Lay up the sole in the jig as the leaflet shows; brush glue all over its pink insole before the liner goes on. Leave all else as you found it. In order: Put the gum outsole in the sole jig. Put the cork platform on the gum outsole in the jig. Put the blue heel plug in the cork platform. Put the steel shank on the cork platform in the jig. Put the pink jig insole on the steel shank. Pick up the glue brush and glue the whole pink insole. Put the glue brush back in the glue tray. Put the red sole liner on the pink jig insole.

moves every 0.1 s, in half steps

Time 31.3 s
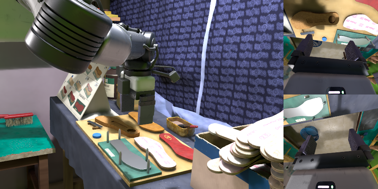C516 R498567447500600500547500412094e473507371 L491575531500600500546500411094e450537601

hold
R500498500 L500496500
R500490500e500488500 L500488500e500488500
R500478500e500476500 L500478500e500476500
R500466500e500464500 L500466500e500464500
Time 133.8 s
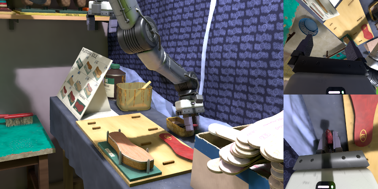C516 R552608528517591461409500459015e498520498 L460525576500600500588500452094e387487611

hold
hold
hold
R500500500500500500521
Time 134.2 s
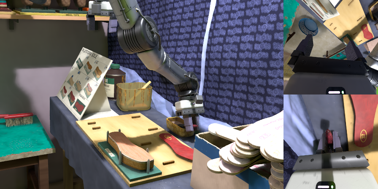C516 R552608528517591461409500459015e498520498 L460525576500600500588500452094e387487611

hold
hold
hold
hold
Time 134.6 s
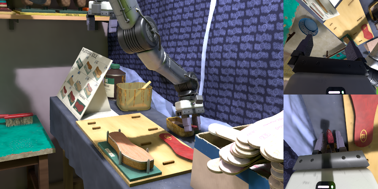C516 R552608528517591461409500459033e498520498 L460525576500600500588500452094e387487611

hold
hold
hold
hold
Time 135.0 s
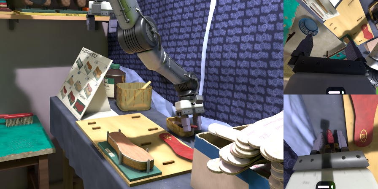C516 R552608528517591461409500459036e498520498 L460525576500600500588500452094e387487611

hold
R500490500
R498474500
R496452494504500500500e492512444
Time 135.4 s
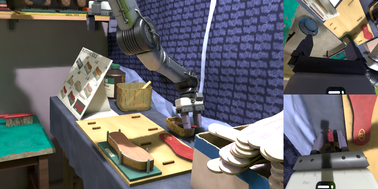C516 R552606528517591461409500459036e497520496 L460525576500600500588500452094e387487611

R488440488508500504530e489512424
R472452472516500508500
R456472460526500512500
R446492450530502514500
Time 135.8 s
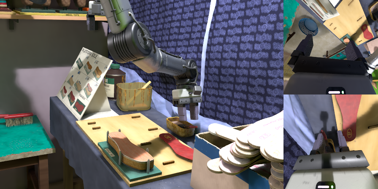C516 R546596522512596475409500459041e492523478 L460525576500600500588500452094e387487611

R446500448532502514500
R448506452532502514500
R450512454532500514500
R462530466522500510500
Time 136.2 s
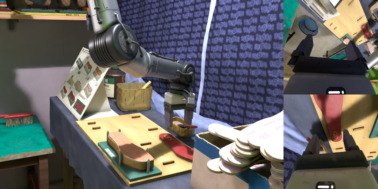C516 R536597514503600494408500460066e482524460 L460525576500600500588500452094e387487611

R478544480514500506500
R492540496
R498526498e506500504
R500514500
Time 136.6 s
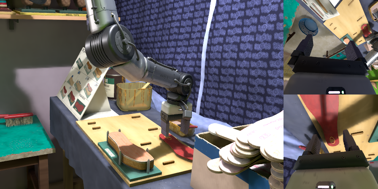C516 R533605511500600500409500460066e480524459 L460525576500600500588500452094e387487611

hold
R500500500
hold
hold
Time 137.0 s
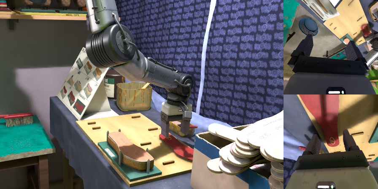C516 R533605511500600500408500460066e480524459 L460525576500600500588500452094e387487611

hold
R502510500
R502524500
R502536502
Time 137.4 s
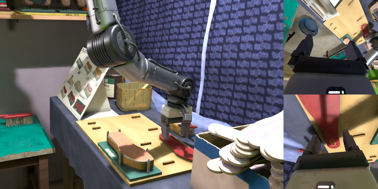C516 R534608511500600500408500460066e481525461 L460525576500600500588500452094e387487611

R500540500
R500532500
R500520500500502500480
R500510500
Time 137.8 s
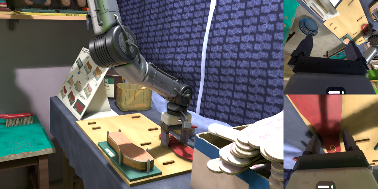C516 R534614511500600500408500460065e482525465 L460525576500600500588500452094e387487611

R500506500500500500500
R500502500
hold
hold
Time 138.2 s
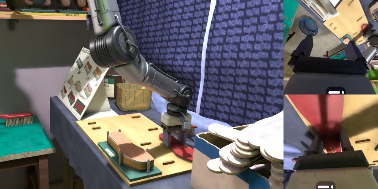C516 R534615511500600500408500460050e482525465 L460525576500600500588500452094e387487611

hold
hold
hold
hold
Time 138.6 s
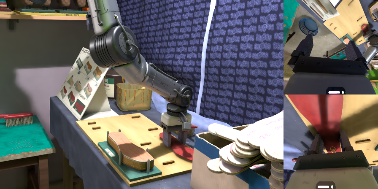C516 R534615511500600500408500460049e482525465 L460525576500600500588500452094e387487611

R500486500
R500468500
R502442500
R498422498
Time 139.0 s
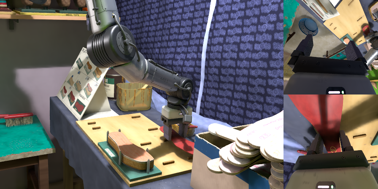C516 R534606511500600500408500460049e481525461 L460525576500600500588500452094e387487611

R484416492
R464426482e472488440
R434452468e452488436
R410480457e432486434
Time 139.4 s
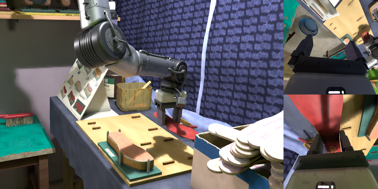C516 R525593506500600500408500460049e474523450 L460525576500600500588500452094e387487611

R394498451e420484437
R392502451e418480439
R396500451
R400500451
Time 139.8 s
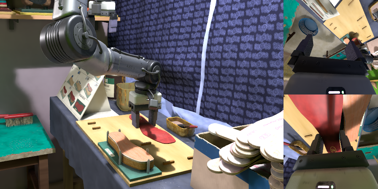C516 R503593496500600500408500460049e458519437 L460525576500600500588500452094e387487611

R410500457
R426502465
R452506478
R474510488
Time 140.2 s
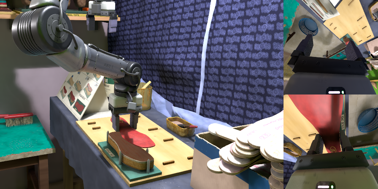C516 R489594490500600500408500460049e445514431 L460525576500600500588500452094e387487611

R490508496
hold
hold
hold
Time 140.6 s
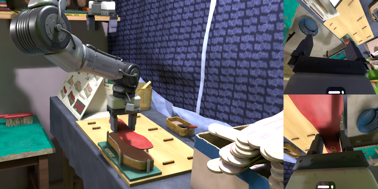C516 R489595490500600500408500460049e444514431 L460525576500600500588500452094e387487611

hold
R502508498
R504518498e512502502
R504524500500498500500
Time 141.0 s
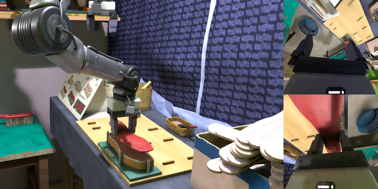C516 R489596489500600500408500460049e445514431 L460525576500600500588500452094e387487611

R502526500
R498528500
R498530500
R500526500
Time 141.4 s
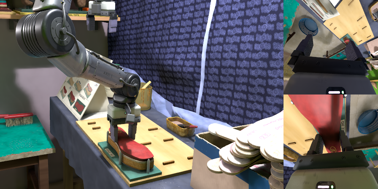C516 R489603490500600500409500459049e446515433 L460525576500600500588500452094e387487611

R500520500500500500517
R500510500
hold
hold
